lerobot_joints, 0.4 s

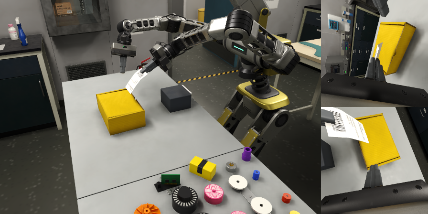R joints 105 23 -104 45 -52 71 -72, 649 -138 171, 25 47 -85, 97 -7 24, 0. L joints 126 3 -122 93 -119 65 16, 580 -14 202, 87 5 -50, -50 -3 -87, 0. Torso joints 346. Base. Camera 852 968 623, -28 -81 -51, -94 34 -2
{"right_j1.pos": 105.4, "right_j2.pos": 22.8, "right_j3.pos": -104.3, "right_j4.pos": 44.8, "right_j5.pos": -52.3, "right_j6.pos": 70.5, "right_j7.pos": -71.6, "right_grip.pos": 0, "left_j1.pos": 126.1, "left_j2.pos": 3.0, "left_j3.pos": -121.5, "left_j4.pos": 92.9, "left_j5.pos": -118.6, "left_j6.pos": 64.7, "left_j7.pos": 15.6, "left_grip.pos": 0, "t1.pos": 345.9, "forward.pos": 0.0, "left.pos": 0.0, "turn_left.pos": 0.0}

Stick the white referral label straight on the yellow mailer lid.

{"right_j1.pos": 105.8, "right_j2.pos": 23.4, "right_j3.pos": -104.4, "right_j4.pos": 45.9, "right_j5.pos": -52.4, "right_j6.pos": 70.3, "right_j7.pos": -71.2, "right_grip.pos": 0, "left_j1.pos": 126.4, "left_j2.pos": 3.1, "left_j3.pos": -121.4, "left_j4.pos": 93.4, "left_j5.pos": -118.5, "left_j6.pos": 64.9, "left_j7.pos": 15.9, "left_grip.pos": 0, "t1.pos": 345.9, "forward.pos": 82.9, "left.pos": 0.0, "turn_left.pos": 0.1}
